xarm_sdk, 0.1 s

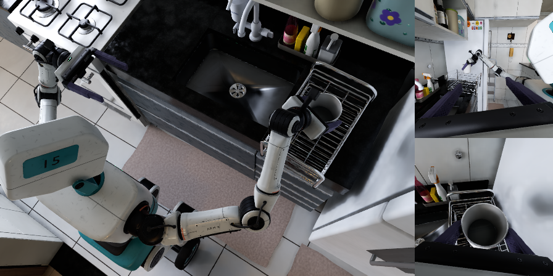R 633 -514 262, 65 -28 -71, -39 -92 0, 96. L 361 96 374, 10 -99 -10, -98 -11 16, 128. Camera 140 -532 1229, 23 28 -93, 52 -84 -13
right.set_servo_cartesian([633.1, -514.4, 262.0, 179.9, -45.0, -23.0])
right.set_gripper_position(638)
left.set_servo_cartesian([361.0, 95.5, 373.6, 120.6, -79.1, -24.7])
left.set_gripper_position(850)

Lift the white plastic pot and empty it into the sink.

right.set_servo_cartesian([630.7, -511.1, 267.6, 179.9, -45.0, -23.1])
right.set_gripper_position(572)
left.set_servo_cartesian([360.8, 95.6, 373.6, 120.7, -79.1, -24.7])
